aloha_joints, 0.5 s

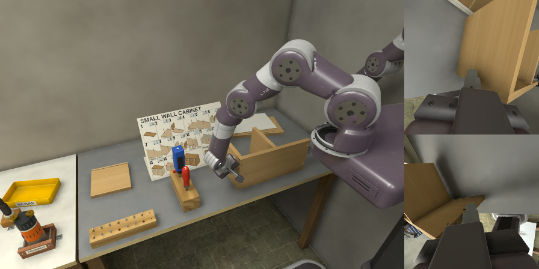R joints 10 54 79 36 78 35 -72, 401 -122 904, 15 54 -83, -18 -81 -56, 0. L joints 38 65 60 42 71 43 -98, 414 278 908, 35 -55 -76, -1 -81 58, 0. Torso joints 964. Base. Camera -279 698 1659, 76 -31 -57, -39 -92 -2
[0.656, 1.130, 1.054, 0.738, 1.247, 0.755, -1.713, 0.00, 0.172, 0.940, 1.372, 0.625, 1.364, 0.603, -1.248, 0.00, 0.964, 0.000, 0.000, 0.000]

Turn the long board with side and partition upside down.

[0.621, 1.112, 1.086, 0.738, 1.292, 0.748, -1.737, 0.00, 0.124, 0.938, 1.379, 0.617, 1.401, 0.592, -1.231, 0.00, 0.964, 0.000, 0.000, 0.000]
